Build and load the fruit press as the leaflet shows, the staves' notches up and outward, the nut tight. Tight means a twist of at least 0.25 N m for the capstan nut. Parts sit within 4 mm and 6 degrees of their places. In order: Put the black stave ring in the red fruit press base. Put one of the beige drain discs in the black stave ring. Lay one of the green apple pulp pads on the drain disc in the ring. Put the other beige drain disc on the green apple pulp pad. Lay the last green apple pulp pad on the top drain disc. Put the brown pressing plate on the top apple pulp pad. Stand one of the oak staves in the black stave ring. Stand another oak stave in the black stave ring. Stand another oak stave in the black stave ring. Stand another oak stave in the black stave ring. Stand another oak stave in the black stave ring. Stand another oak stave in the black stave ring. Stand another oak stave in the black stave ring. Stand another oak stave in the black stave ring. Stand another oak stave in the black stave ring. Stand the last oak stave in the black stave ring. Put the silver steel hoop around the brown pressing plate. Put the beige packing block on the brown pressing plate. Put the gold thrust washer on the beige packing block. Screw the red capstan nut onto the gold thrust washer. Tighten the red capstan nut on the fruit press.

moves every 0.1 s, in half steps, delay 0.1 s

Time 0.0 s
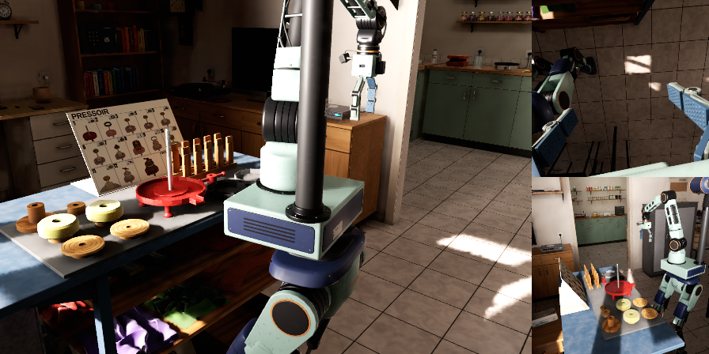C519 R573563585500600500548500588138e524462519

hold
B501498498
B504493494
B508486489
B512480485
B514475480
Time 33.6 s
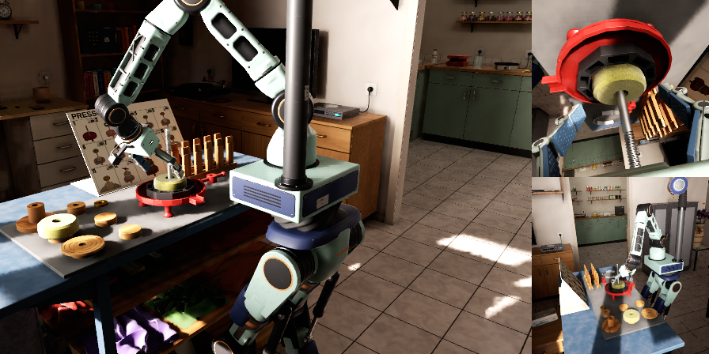C519 R423602569528577558410500544118e457480538

R453502399500472500500
R447510392500470500500
R447514390500470500500
R446514386500468500500
R445514384500468500500
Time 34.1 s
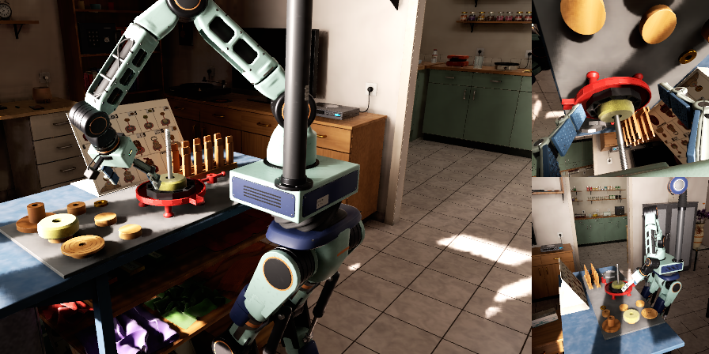C519 R409604541512577563402500519118e453484526

R446514388500470500503
R444514386500468500500
R446514388500468500500
R449514389499468502500
R454516402499472502500
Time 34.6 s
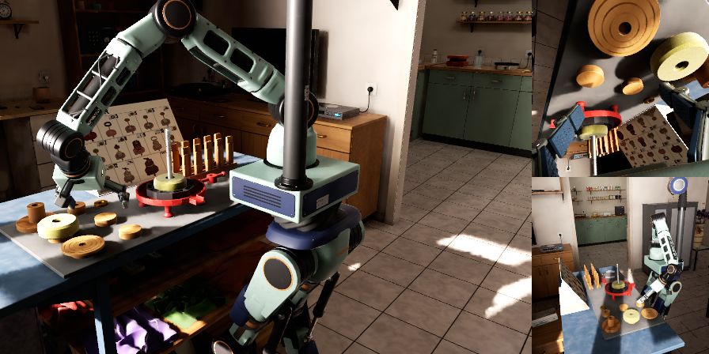C519 R394607509494576564401501489121e448495510

R469524438499482502500
R484534471
R495524495500496500500
R498508501500498500500
hold
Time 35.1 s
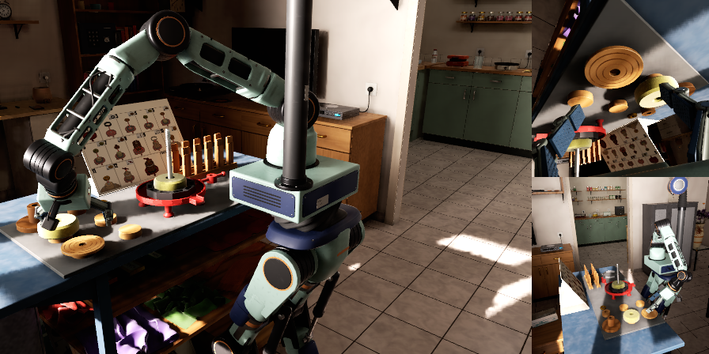C519 R388613497486576563402501478121e445504501

hold
R500518500
R498536501
R498546501
R500542500
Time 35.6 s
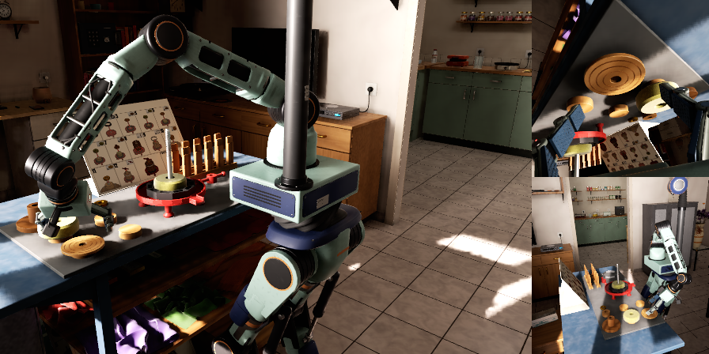C519 R388618498486576563402500478121e444506501

R502536499
R500528500
R500516500
hold
hold
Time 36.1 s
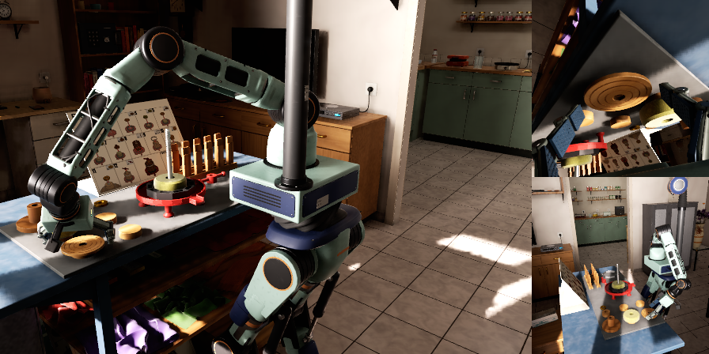C519 R388626497486576563402500478121e442512499

R501500502498500501463
hold
R500500500500500500500
hold
hold
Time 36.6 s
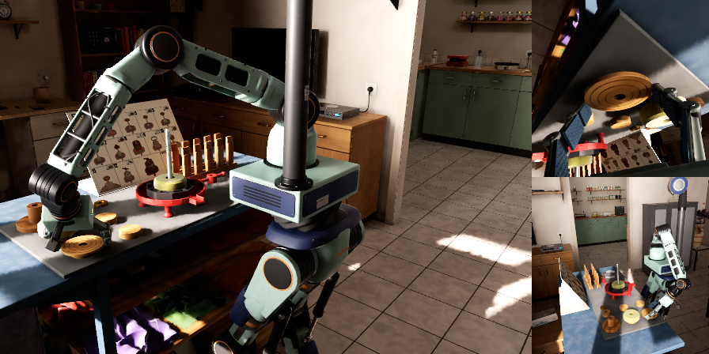C519 R388626498486577563402500478100e442511499

hold
hold
hold
R500478500
R501456504
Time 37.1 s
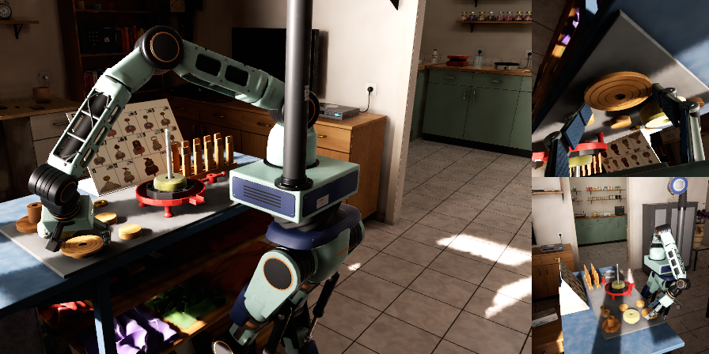C519 R388625498486577563402500478099e442511499

R513440526500506500500
R526436551500514500500e515444544
R533430570500518500500
R538430581501522498500
R543430586501524498500
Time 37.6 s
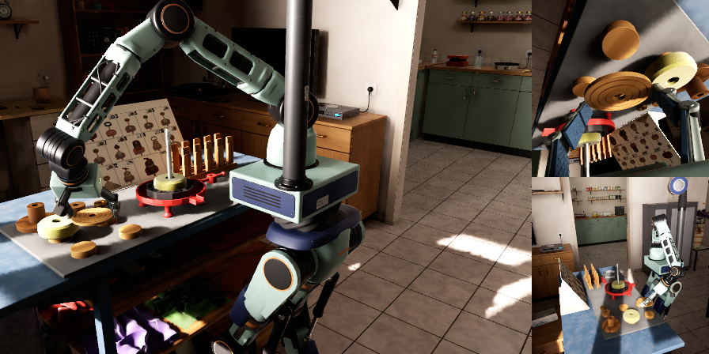C519 R394608509491577563401499488099e447497508

R543430588501524498500
R542430590502522499500
R542432588502522499500
R543432586501524498500
R543430588501524498500
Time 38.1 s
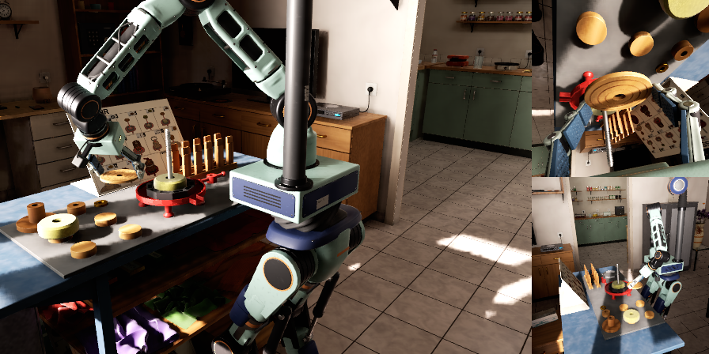C519 R405589533505577564400499508099e458480522

R542432588499522498500
R541432586500522500500
R543430586502522499500
R543430586501522498500
R541432586501522498500
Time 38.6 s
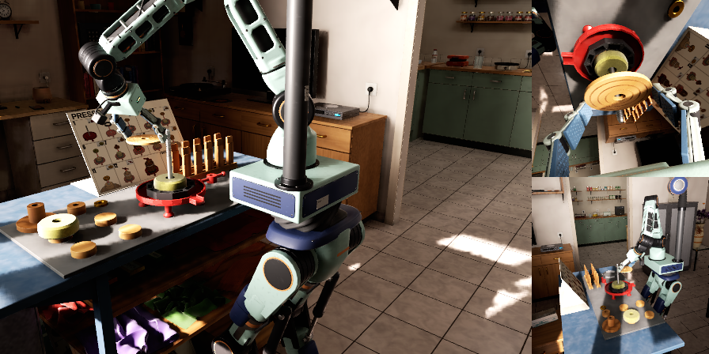C519 R417570557518577561404500529099e474468532

R541438585502522499500
R538464575502520499500
R528496561502516499500
R513522534
R505534511
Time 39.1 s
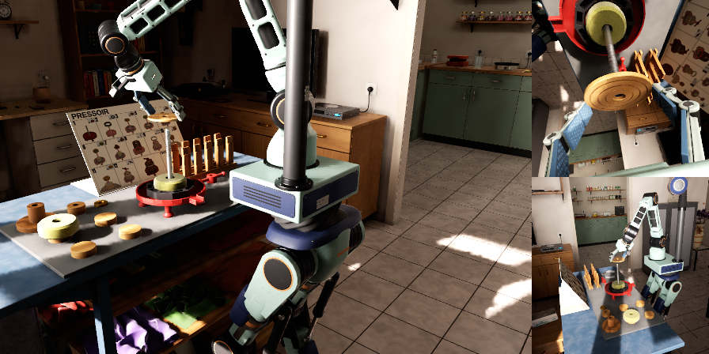C519 R427561577529577557411500546099e483464538

R500524500
R499508498500500500500
hold
hold
R499510498
R499518498
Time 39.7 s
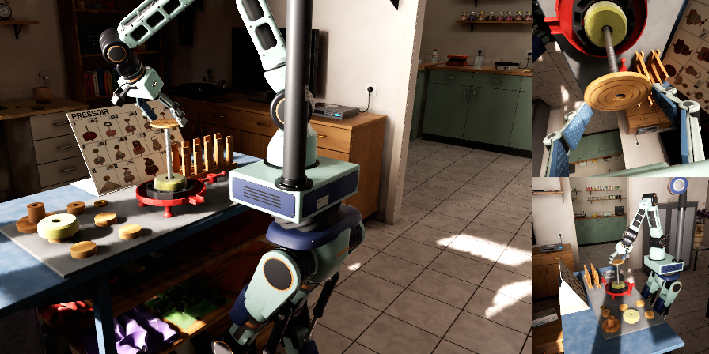C519 R427565577530576557411500546099e481465539

R500522500
R500524500
R500524500
R500528500
R500542500
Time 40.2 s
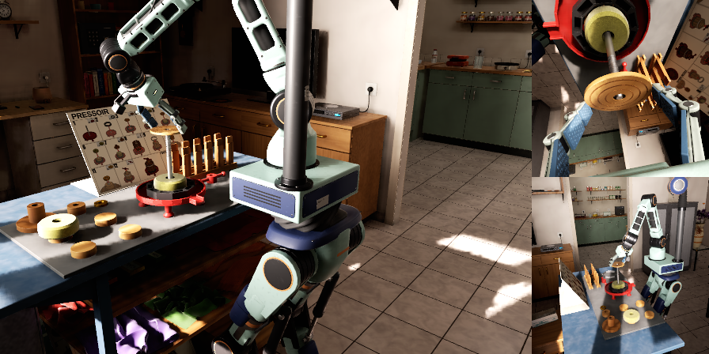C519 R427571577530576557411500546099e478466539

R498558501
R498572501
R500580500
R500584500
R500580500
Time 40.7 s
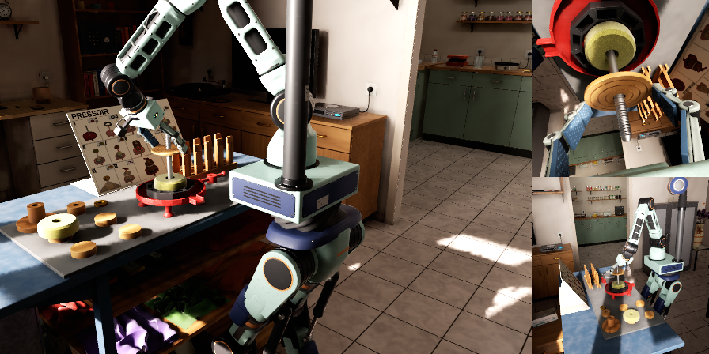C519 R427588577530576557411500546099e468472540

R499568498
R499554498
R500542500
R500528500
R500514500
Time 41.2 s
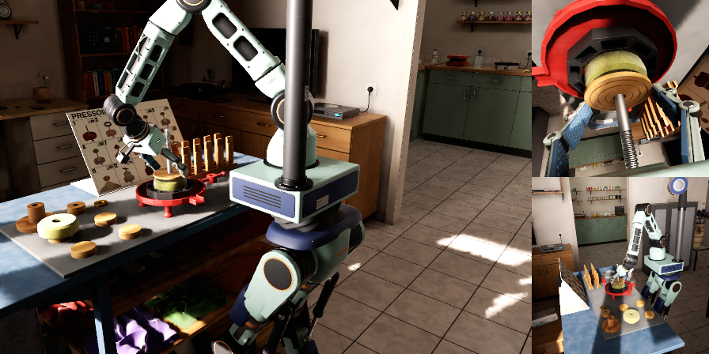C519 R427606577530576557411500546099e457481541

R500504500
R500500500
hold
R500500500500500500519
hold
hold
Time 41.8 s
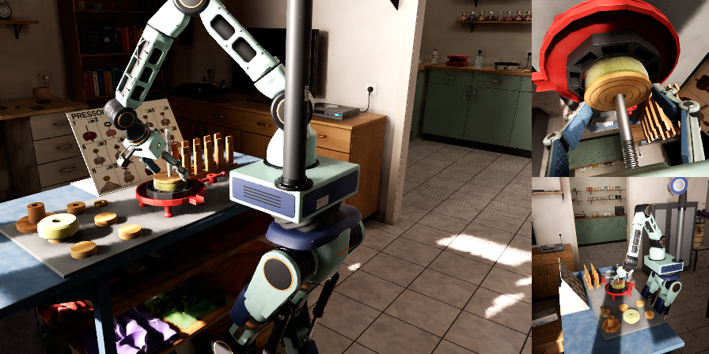C519 R427607577530576557411500546101e456481541

hold
hold
hold
R493482487
R487464472
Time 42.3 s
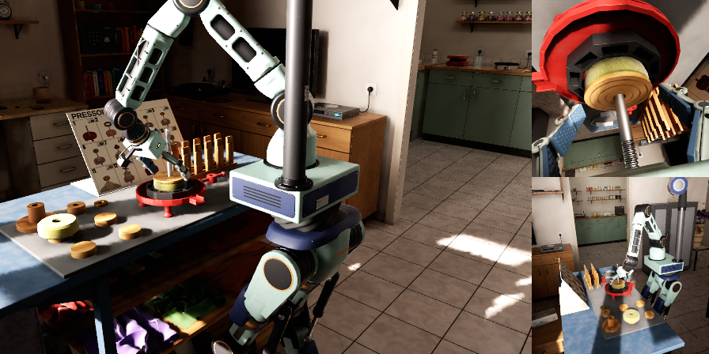C519 R427607577530576557411500546118e456481541

R483452465
R478454464
R459466453500492500500
R439484439500484500500
R419500426500480500500
